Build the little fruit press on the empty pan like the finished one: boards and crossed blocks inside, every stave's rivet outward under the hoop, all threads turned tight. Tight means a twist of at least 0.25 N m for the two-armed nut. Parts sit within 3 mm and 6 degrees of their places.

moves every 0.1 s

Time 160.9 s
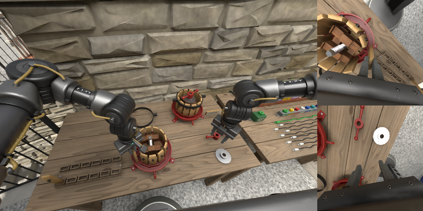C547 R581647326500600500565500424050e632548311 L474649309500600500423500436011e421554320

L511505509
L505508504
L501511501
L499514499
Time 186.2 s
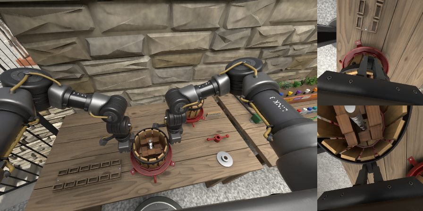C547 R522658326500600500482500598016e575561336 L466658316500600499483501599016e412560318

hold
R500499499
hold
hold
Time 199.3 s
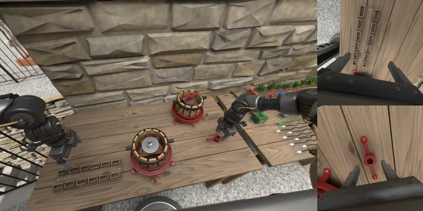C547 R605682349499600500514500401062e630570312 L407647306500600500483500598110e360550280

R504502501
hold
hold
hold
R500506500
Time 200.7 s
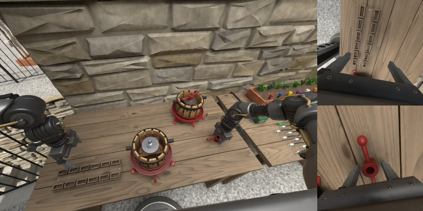C547 R606695349500600500517500402062e626578314 L407647306500600500483500598110e360550280

hold
hold
hold
hold
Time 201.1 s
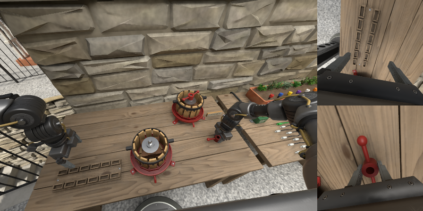C547 R606695349500600500517500402042e626578314 L407647306500600500483500598110e360550280

hold
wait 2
R500492500
R497482499500499500500
R486469497500497500500
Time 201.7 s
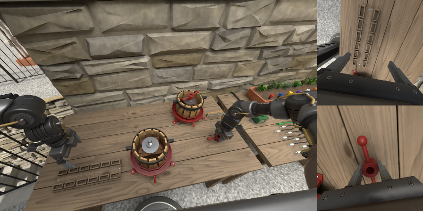C547 R605691348500600500518500402042e627576313 L407647306500600500483500598110e360550279

R472459493500495500500
R458458490500493500500
R448461487499492500500
R443465486499491500500
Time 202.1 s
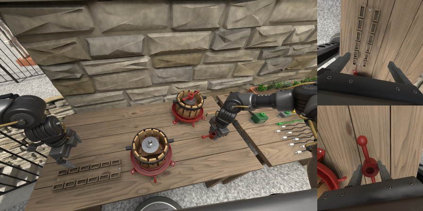C547 R588675345500600500528500404042e627567315 L407647306500600500483500598110e360550280

R442465486500490500500e475481520
R443466486500490500500e471481521
R443465485499490500500e466482522
R443465485499490500500e463480522
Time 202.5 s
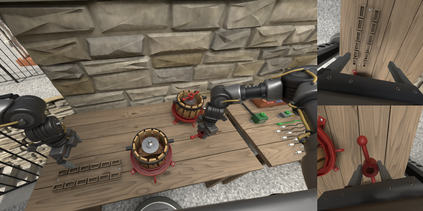C547 R565662339500600500541500409042e616560323 L407647306500600500483500598110e360550280

R444465485500490500500
R443466486500490500500
R442470485500490500500
R440475484499490500500
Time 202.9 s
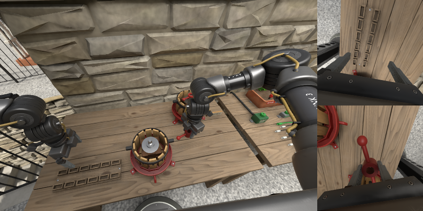C547 R542649333500600500553500415042e598552331 L407647306500600500483500598110e360550280

R438479484500490500500
R438481484500489500500e439487510
R436482484500489501500e438485506
R437483484500489501500
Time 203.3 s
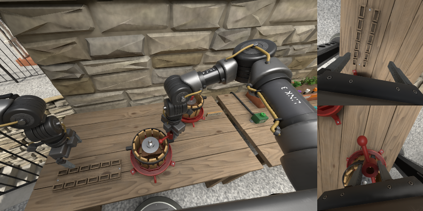C547 R518642327500600500565500424042e575548336 L407647306500600500483500598110e360550280

R439485484500490500500
R446488486500491500500
R456492489500492500500
R469495492500494501500
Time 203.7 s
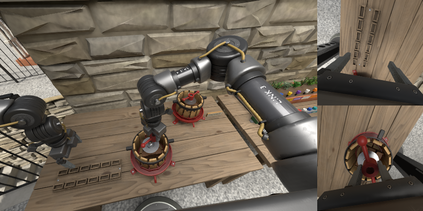C547 R497639322501600500574500432042e553545334 L407647306500600500483500598110e361550280

R481497495500496501500
R492498498
R498499499
hold
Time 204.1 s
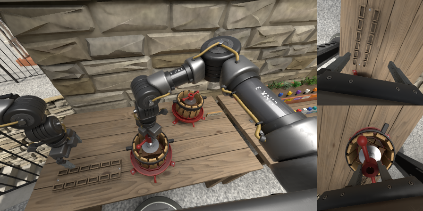C547 R494638321500600500575500434042e548545333 L407647306500600500483500598110e360550280

hold
hold
R500505500
R500512500
R501513500
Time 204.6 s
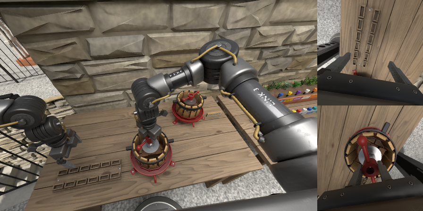C547 R494642321500600500575500434042e548547334 L407647306500600500483500598110e360550280

R501509500
hold
R500500500
hold
hold
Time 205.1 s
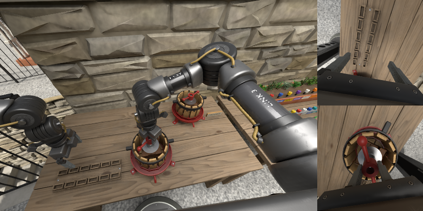C547 R494643322500600500575500434042e548549334 L407647306500600500483500598110e360550280

R500500500500511500500
R500500500500530500500
R500500500500545500500
R500500500500551500500
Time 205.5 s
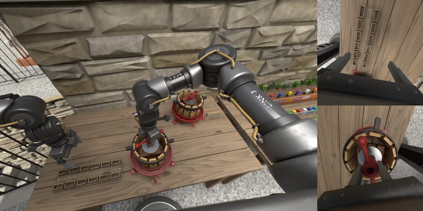C547 R494643321500600500555500417042e548551334 L407647306500600500483500598110e360550280

R500500500500552500500
R500499500500552500500
R500500500500552500500
R500500500500552500500
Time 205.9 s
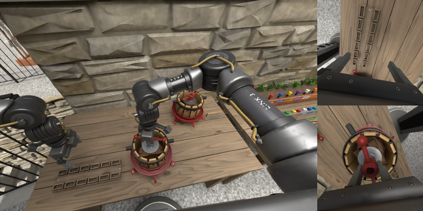C547 R494644321500600500479500402042e549555334 L407647306500600500483500598110e360550280

R500500500500552500500
R500499500500552500500
R500500500500552500500
R500500501500552500500
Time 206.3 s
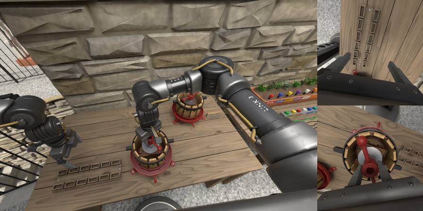C547 R494644321500600501425500434042e550559335 L407647306500600500483500598110e360550280

R500500501500553500500
R500499501500552500500
R500499501500551500500
R500500501500551500500
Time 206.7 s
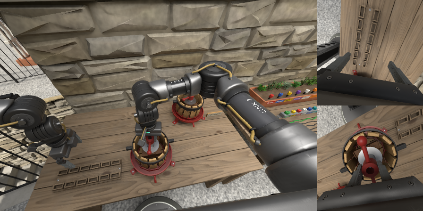C547 R494644321500600501400500509042e550563334 L407647306500600500483500598110e360550280

R500500501500540500500
R500500501500522500500
hold
hold
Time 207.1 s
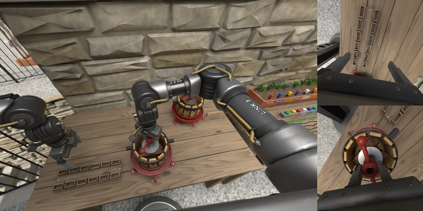C547 R494644321500600501411500545042e550564335 L407647306500600500483500598110e360550280

hold
R500499500500500500500
hold
hold
hold
R500499500500500500500
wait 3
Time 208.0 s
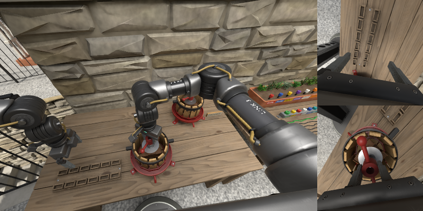C547 R494644321500600501411500545042e550564334 L407647306500600500483500598110e360550280

R500500500500500500510
hold
hold
hold
R500498500
